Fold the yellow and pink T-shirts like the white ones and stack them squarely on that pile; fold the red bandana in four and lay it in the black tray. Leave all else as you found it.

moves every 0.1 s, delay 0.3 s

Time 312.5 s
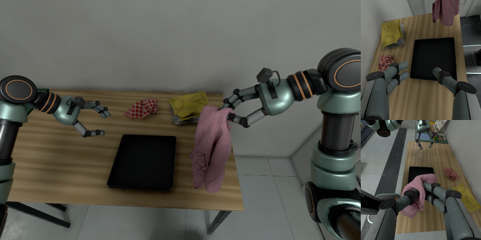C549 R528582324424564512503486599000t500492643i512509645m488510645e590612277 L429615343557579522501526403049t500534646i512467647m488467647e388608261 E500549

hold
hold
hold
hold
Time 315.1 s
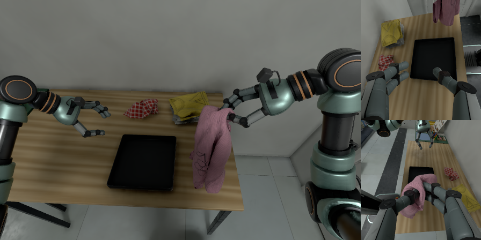C549 R528582324424564512503486599000t500492643i512509645m488510645e590612277 L429615343557579522501526403049t500534646i512467647m488467647e388608261 E500549

R500480499e498481500 L500480498e503481502
R500476498e498478502 L501476498e502479503
R500472498e498476505 L500473498e502478504
R501476499e498478503 L500475499e502479504
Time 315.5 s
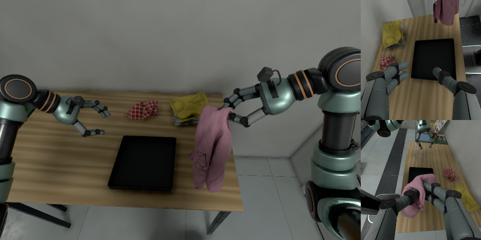C549 R528582324424564512503486599000t500492643i512509645m488510645e590612277 L429615343557579522501526403049t500534646i512467647m488467647e388609261 E500549

R501478499e499479501 L500477499e502479503
R501479499e499479500 L501478499e502480502
R500477498e498478501 L501477498500500500500e502479502
R500477498e498478501 L500477498e502479502
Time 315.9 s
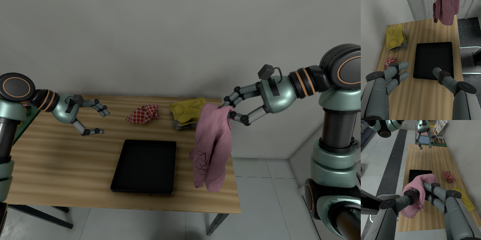C549 R528581324424564512503486599000t500492643i512509645m488510645e589612279 L429613343557579522501526403049t500534646i512467647m488467647e388608262 E500549

R500479498e499480500 L500479498e502480501
R501479499e499480500 L500479499e502480502
R501478499e499479501 L500478499e502480502
R501480499e499480500 L500480499e502481502
